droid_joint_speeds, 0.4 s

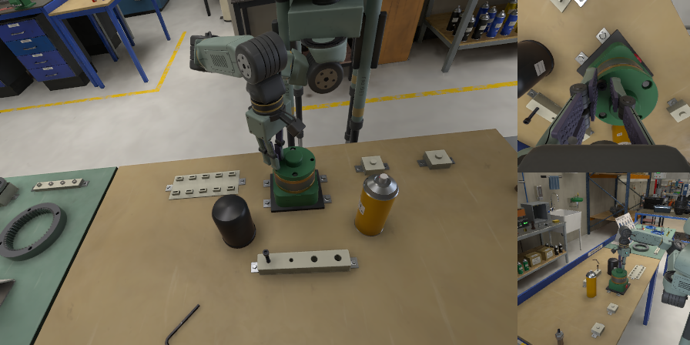R joints 74 108 -64 113 -62 105 -11, 605 -83 143, 0 0 -100, -85 52 0, 17. Torso joints 554. Base. Camera 1030 45 600, -61 -26 -75, -22 96 -15

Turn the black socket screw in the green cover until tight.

[0.01, -0.01, 0.00, 0.00, 0.00, 0.00, -1.45, 0.93, 0.002, 0.000, 0.000, 0.000]
